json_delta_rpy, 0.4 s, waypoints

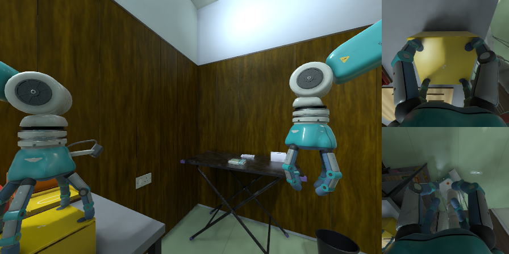R 474 -246 123, -1 4 -100, -99 -15 1, 36, tips 0 -25 123, 25 0 123, 0 25 123, -25 0 123. L 422 254 83, 0 -1 -100, 27 -96 1, 117, tips 0 66 124, 62 0 124, 0 -64 124, -66 0 124. Base. Head 0 0. Camera 166 0 244, 100 0 0, 0 -100 0

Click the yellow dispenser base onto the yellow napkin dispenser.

{"right": {"position": {"x": 0.5, "y": 0.4, "z": -0.3}, "rotation": {"roll": 0.0, "pitch": 0.1, "yaw": 0.0}, "thumb": {"thumb_x": 0.0, "thumb_y": -0.1, "thumb_z": 0.0}, "index": {"index_x": 0.1, "index_y": 0.0, "index_z": -0.1}, "middle": {"middle_x": 0.0, "middle_y": -0.4, "middle_z": 0.2}, "ring": {"ring_x": -0.2, "ring_y": 0.0, "ring_z": 0.5}}, "left": {"position": {"x": 0.1, "y": 1.3, "z": -25.0}, "rotation": {"roll": 0.1, "pitch": 0.3, "yaw": 0.1}, "grip": 0.80, "thumb": {"thumb_x": 0.0, "thumb_y": -6.9, "thumb_z": 1.0}, "index": {"index_x": -10.7, "index_y": 0.0, "index_z": 1.2}, "middle": {"middle_x": 0.0, "middle_y": 11.0, "middle_z": 1.8}, "ring": {"ring_x": 11.8, "ring_y": 0.0, "ring_z": 1.8}}}
